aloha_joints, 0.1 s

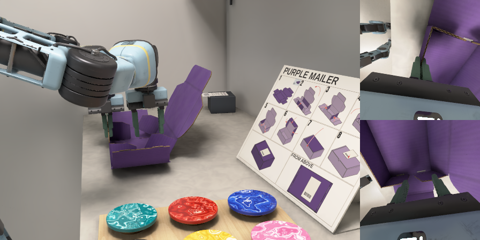R joints 76 20 -75 84 -114 93 -25, 490 -86 96, 2 0 -100, 100 -8 1, 60. L joints 79 27 -91 102 68 -83 -20, 397 81 56, 0 -1 -100, 99 -12 0, 2. Torso joints 505. Base. Camera 242 -1061 397, 32 91 -26, 94 -34 -4
[1.371, 0.463, -1.596, 1.786, 1.193, -1.443, -0.345, 0.02, 1.321, 0.354, -1.307, 1.469, -1.996, 1.615, -0.438, 0.54, 0.505, 0.000, 0.000, 0.000]

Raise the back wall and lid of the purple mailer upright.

[1.370, 0.459, -1.600, 1.777, 1.180, -1.444, -0.324, 0.00, 1.294, 0.371, -1.315, 1.518, -1.997, 1.612, -0.406, 0.53, 0.504, 0.000, 0.000, 0.000]
